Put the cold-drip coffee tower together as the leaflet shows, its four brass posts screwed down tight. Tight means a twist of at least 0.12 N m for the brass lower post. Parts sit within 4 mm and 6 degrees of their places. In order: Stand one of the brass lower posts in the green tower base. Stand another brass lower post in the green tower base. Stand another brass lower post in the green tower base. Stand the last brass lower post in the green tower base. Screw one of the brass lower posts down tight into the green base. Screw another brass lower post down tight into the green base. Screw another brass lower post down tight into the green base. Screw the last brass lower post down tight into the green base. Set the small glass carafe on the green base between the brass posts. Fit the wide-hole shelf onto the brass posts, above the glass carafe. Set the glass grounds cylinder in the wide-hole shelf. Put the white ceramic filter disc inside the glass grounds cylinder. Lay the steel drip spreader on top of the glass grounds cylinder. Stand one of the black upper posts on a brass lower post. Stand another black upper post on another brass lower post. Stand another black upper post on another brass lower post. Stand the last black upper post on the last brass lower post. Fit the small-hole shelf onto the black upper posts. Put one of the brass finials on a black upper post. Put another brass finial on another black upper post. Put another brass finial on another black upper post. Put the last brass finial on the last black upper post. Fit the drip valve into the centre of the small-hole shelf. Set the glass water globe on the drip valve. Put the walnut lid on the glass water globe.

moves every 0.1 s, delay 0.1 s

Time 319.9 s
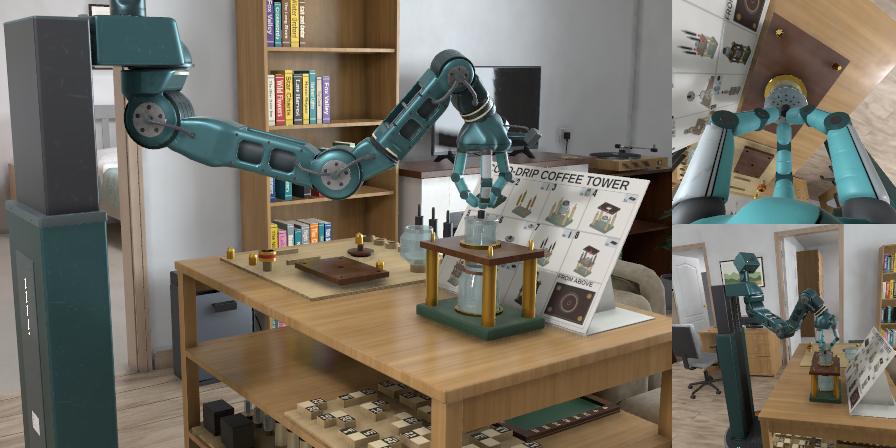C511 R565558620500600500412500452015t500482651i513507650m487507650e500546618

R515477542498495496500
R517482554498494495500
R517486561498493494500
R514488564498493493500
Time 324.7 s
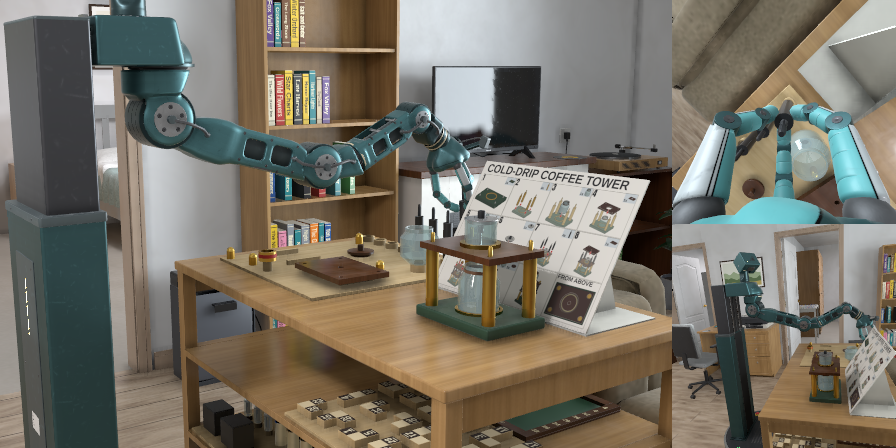C511 R571570720535594502438524425017t500484652i515509652m485509652e489543674

R503434489
R504432486
R505430483500501501500
R506432477
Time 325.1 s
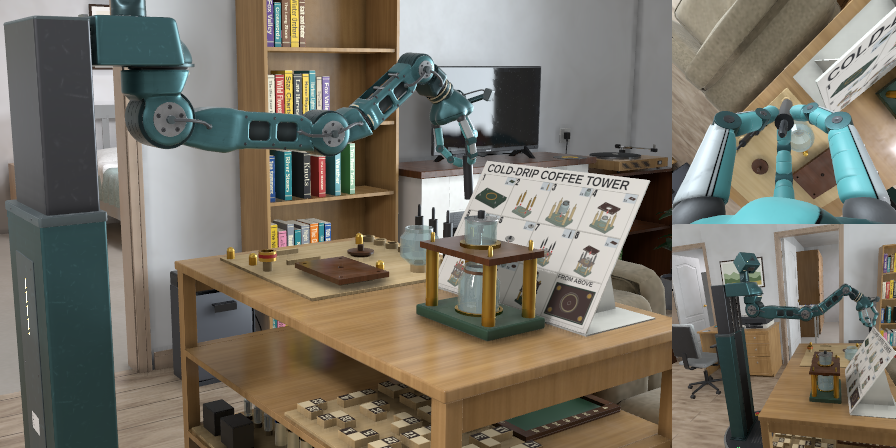C511 R573543715534594502438524425017t500484651i515509652m485508652e493523672

R508437468500502501500
R511455454500502501500
R513473441500503501500
R513493432499503502500t500513493i482489489m518490489
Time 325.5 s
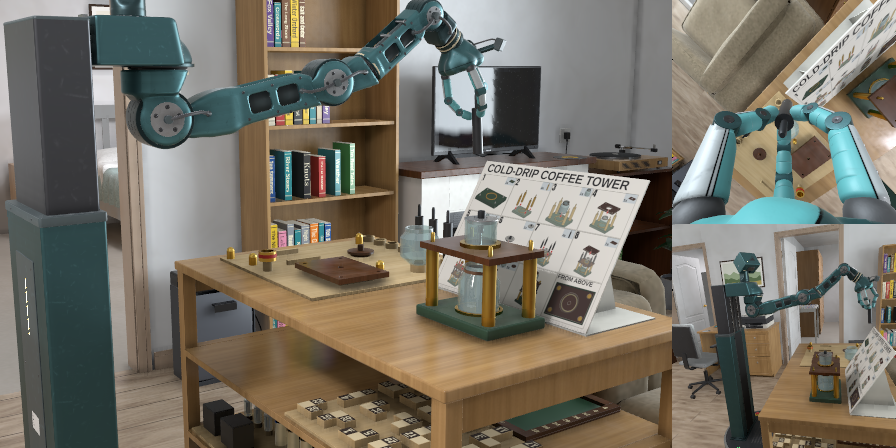C511 R575521703533594501436523427017t500484651i515509652m485508652e494506666

R511504428499503502500t500510495i486492492m514492492
R507512429500503502500t500511495i485491492m515491492
R503514430500504502500t500512494i482490490m517490490
R500515429500504502500t500514493i480489488m519489488
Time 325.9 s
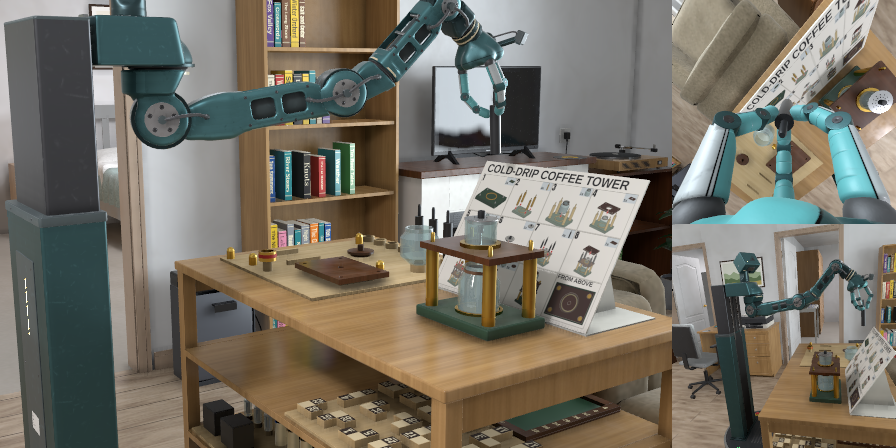C511 R580522671531595499432522430017t500484651i515509652m485509652e502516646

R497516428500504502500t500515492i479488487m521488487
R494516429500503502500
R491515432500503502500m520489488
R488514435500503502500t500513493i482490489m518490489
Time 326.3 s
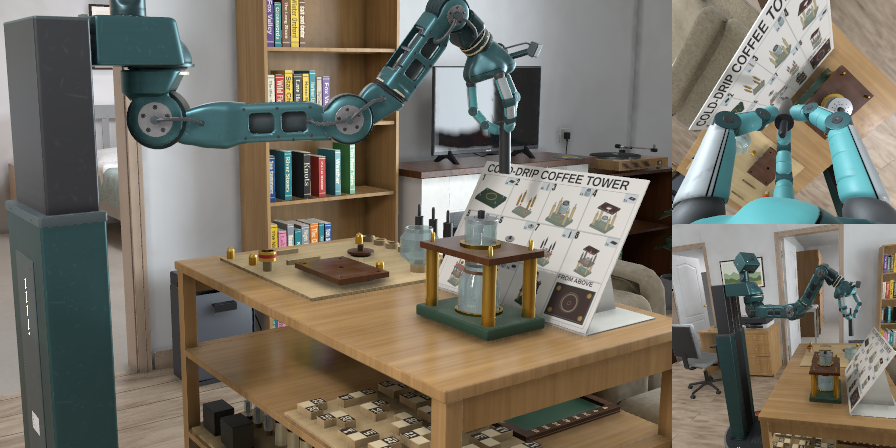C511 R579528645529596498428520433017t500484651i515508652m485508652e504524633

R486515438500503501500t500511495i484491491m516491491
R483516439500503501500t500510495i486492492m514492492
R481518439500504501500
R479521443500504502500
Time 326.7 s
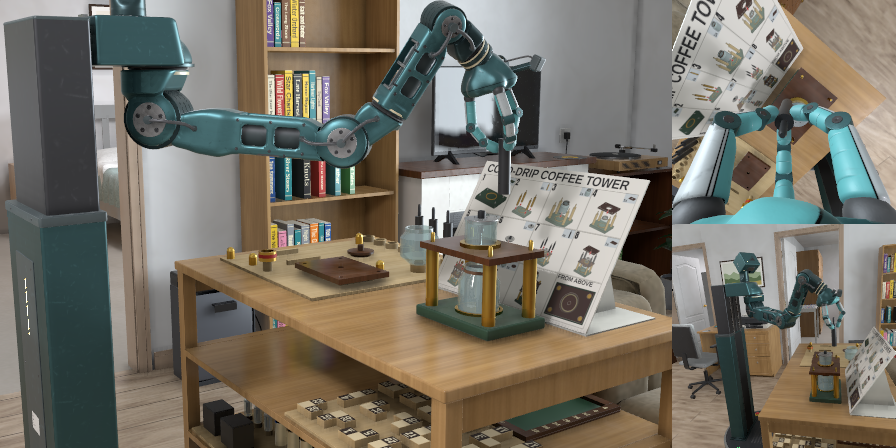C511 R572535615528596497425520437017t500484651i515509652m485509652e501535612

R479524450
R485521466500502501500
R491515481
R497507494t500511495i484491491m516492491
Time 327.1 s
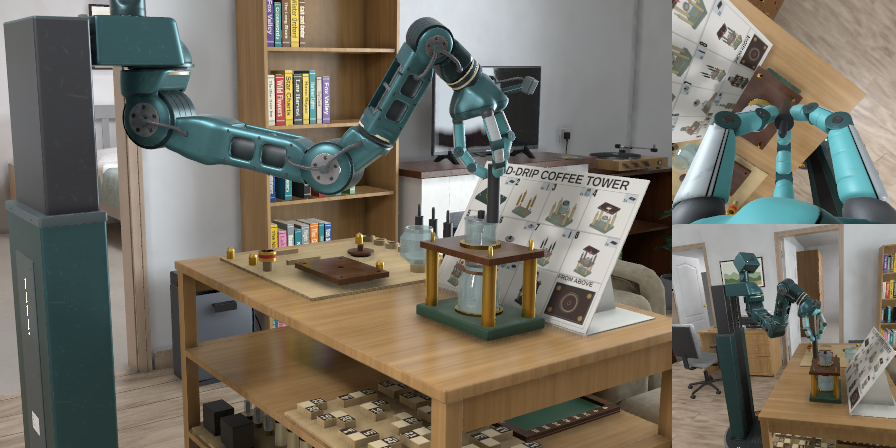C511 R565544597526596496422519440017t500484651i515509652m485509652e496544602

Rt500510495i485492492m515492492
Rm515492492
Rm515492492
hold
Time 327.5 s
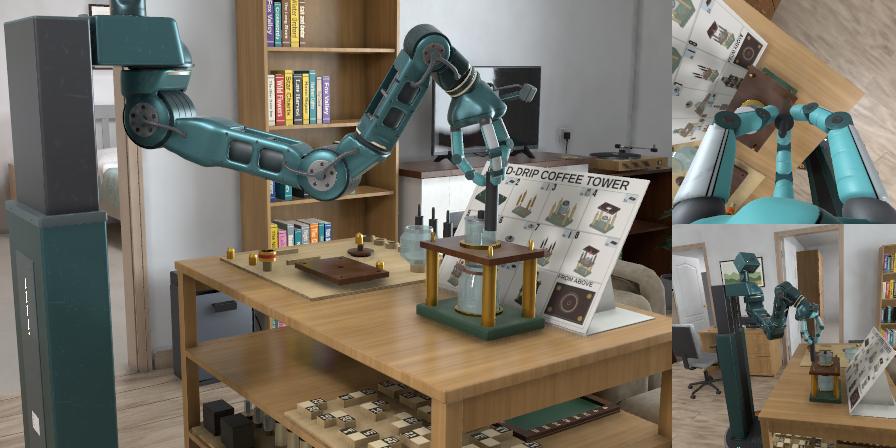C511 R564545596526596496422519440017t500484651i515509652m485509652e496544602

R499500500
hold
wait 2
R500504500
R500510501499500500500
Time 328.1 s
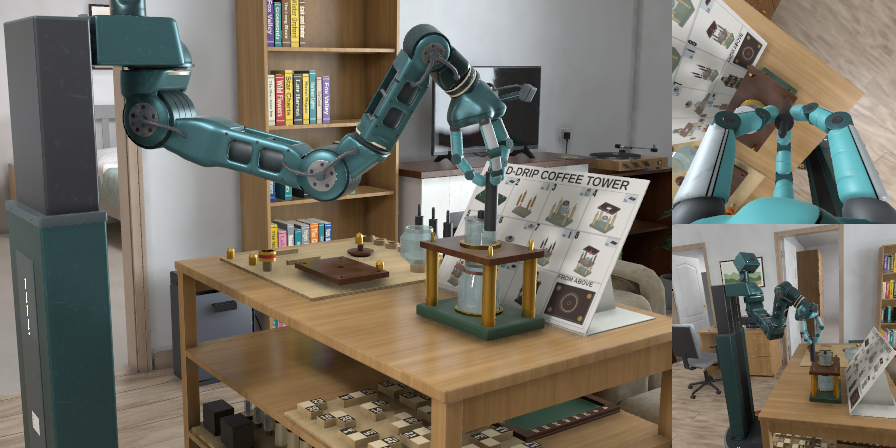C511 R564545596526596496422519440017t500484651i515509652m485509652e496544602

R500513501
R500513501
R500510500
R499508500
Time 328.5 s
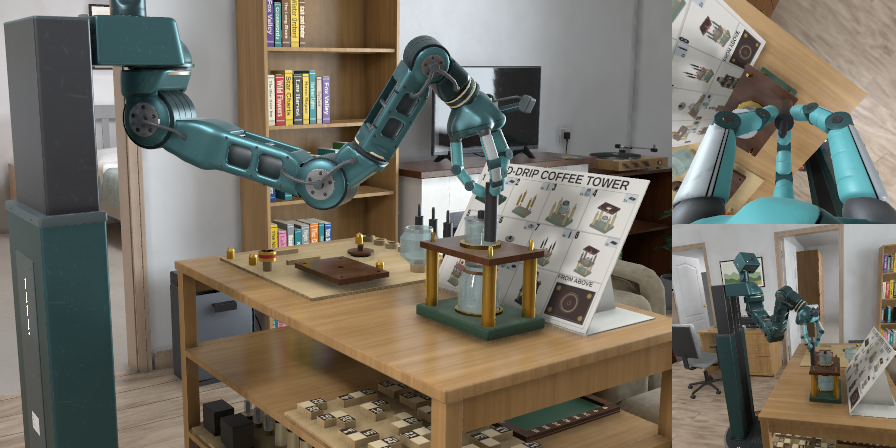C511 R564550596526596495422518440017t500484651i515509652m485509652e495548603

R499505500
R500505500
R500505500
R500506500
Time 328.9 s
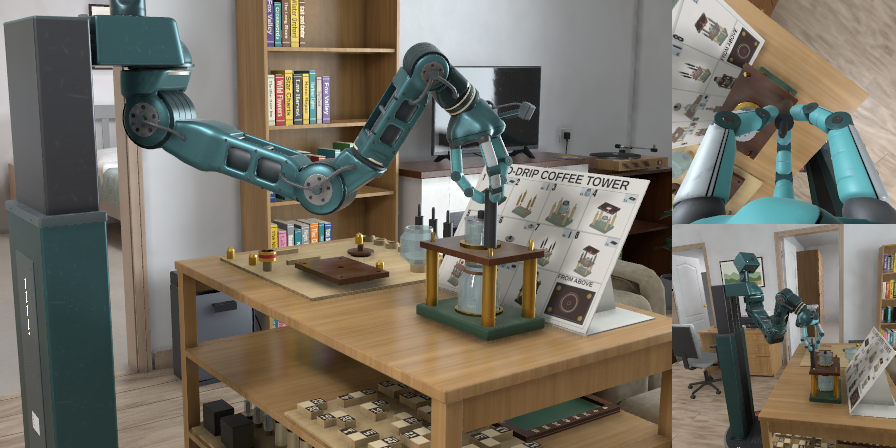C511 R564553596526596495422518440017t500484651i515509652m485509652e494551603

R500508500
R500509500
R500507500
R499504500
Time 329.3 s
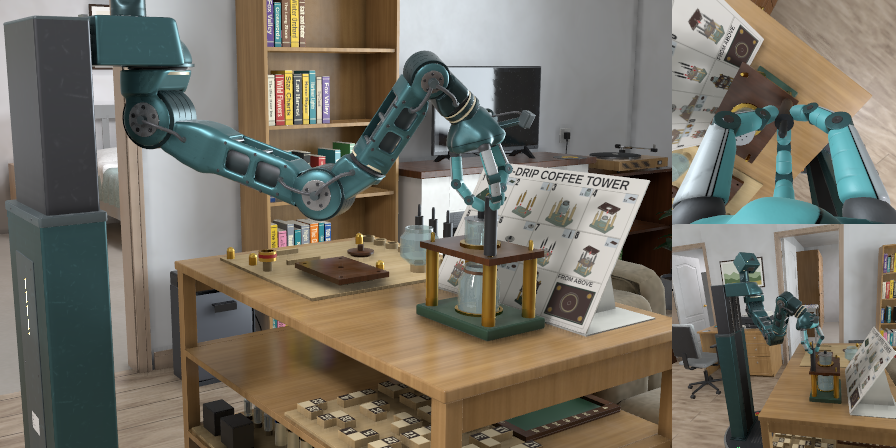C511 R564556596526596495422518440017t500484651i515509652m485509652e494553603

R499502500
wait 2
Rt500507497i489494494m511494494
Rt500502499i496498498m504498498
Rt500499500i501500500m499500500
Rt500499500m499501500
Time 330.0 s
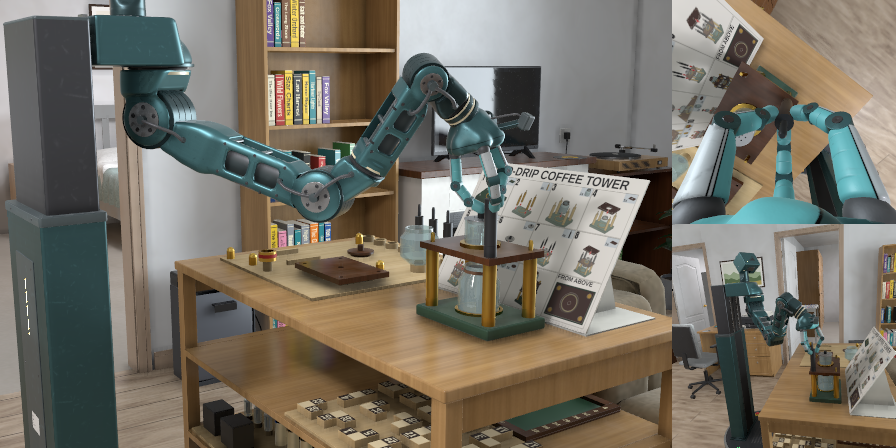C511 R564557596526596495422518440020t500482652i516509652m484509652e493554603

Rt500498500i501501500m498501500
Rt500498500i502501500m498501500
Rt500495500i505503500m495503500
Rt500495500
hold
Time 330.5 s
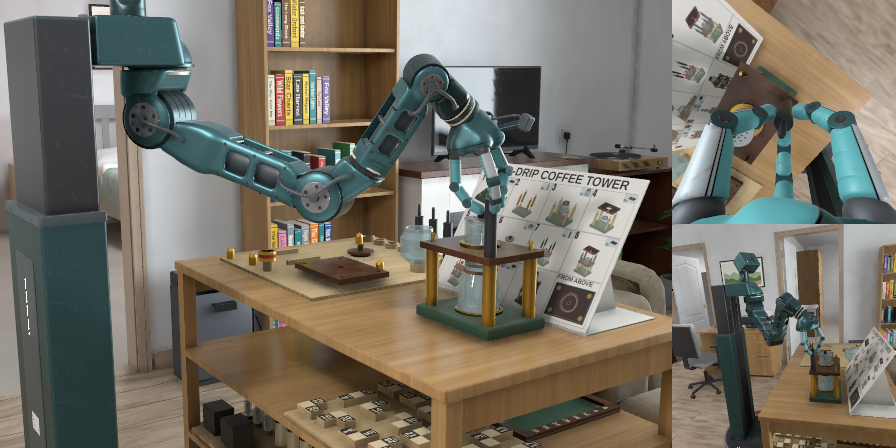C511 R564557596526596495422518440025t500480652i518510652m482510652e493554603

Rt500497500
hold
hold
R500498500
R500493500
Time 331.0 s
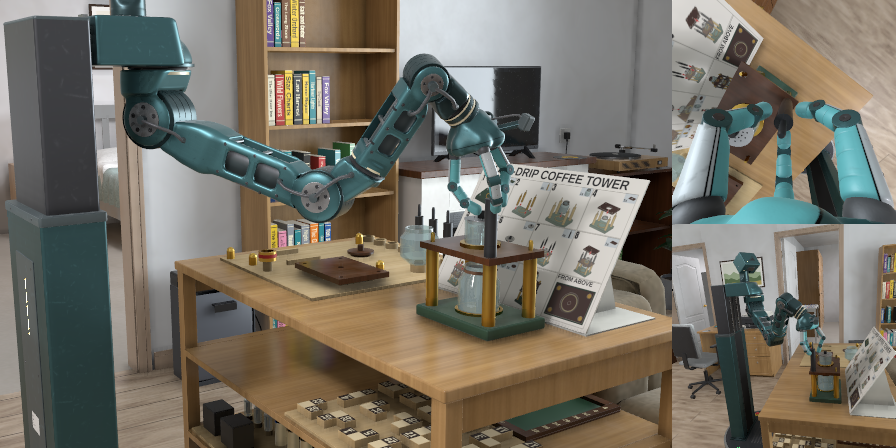C511 R564557596526596495422518440033t500475652i521512652m479512652e493553603

R500485500
R500472500
R500461501
R502459506
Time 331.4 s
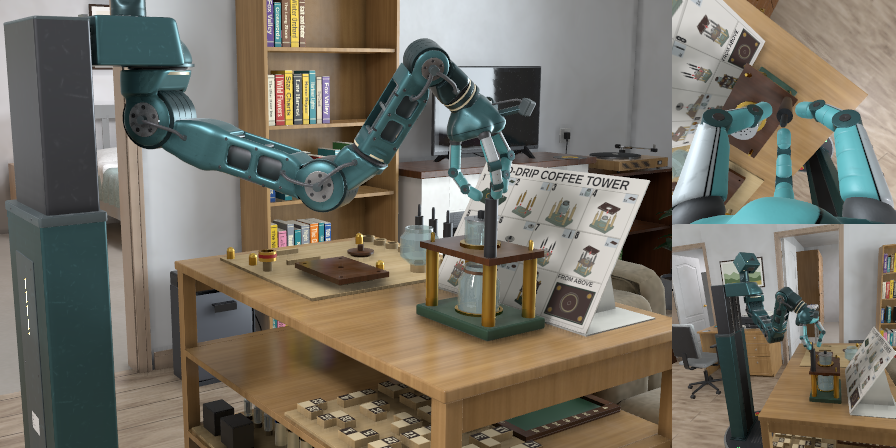C511 R564546596526596495422518440034t500475652i521512652m479512652e496545602

R506464514501499500500
R512475528501497500500
R517486541501496500500
R519495553501495500500
